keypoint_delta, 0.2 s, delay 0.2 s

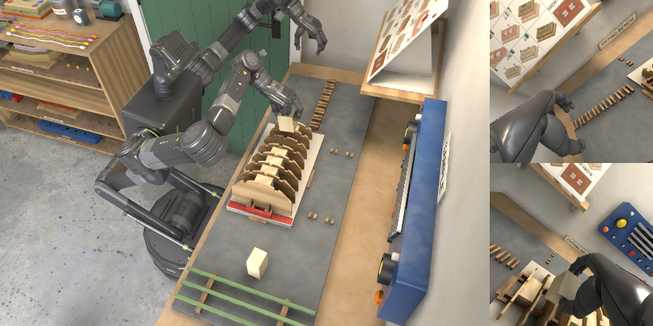R 72 863 933, 12 99 -4, 93 -12 -36, 47, tips 15 14 124, 23 77 125, 6 77 125, -10 42 56, -22 42 51. L 174 829 1245, 0 100 4, -93 -2 37, 62, tips 15 -8 124, 24 -85 126, 7 -85 126, -10 -40 66, -21 -39 59. Base. Camera 1071, -6 76 65, 100 8 0

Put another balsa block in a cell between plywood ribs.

R500513505513499496485503506t501512499i499494499m500494499r500500501l501499501 L500500499497500501505500497t500500500i500500500m500500500r500500499l500500500 B500500500
